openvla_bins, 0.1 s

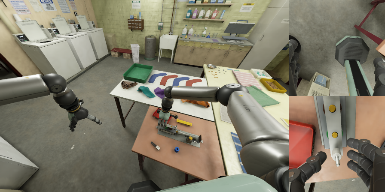R 149 217 789, -2 77 64, -33 60 -73, 36, tips 0 -27 145, 23 25 146, 0 26 147, -23 26 147. L -351 173 587, 0 73 69, 99 -11 12, 126, tips 0 76 145, 23 -74 147, 0 -74 147, -23 -74 147. Base. Camera 1660, 0 -73 -69

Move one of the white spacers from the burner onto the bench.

128 128 128 128 128 128 67 128 130 128 128 128 128 128 127 128 128 127 128 128 128 128 128 128 128 255 128 128 128 128 128 128 128 128 128 128 128 128 128 128 128
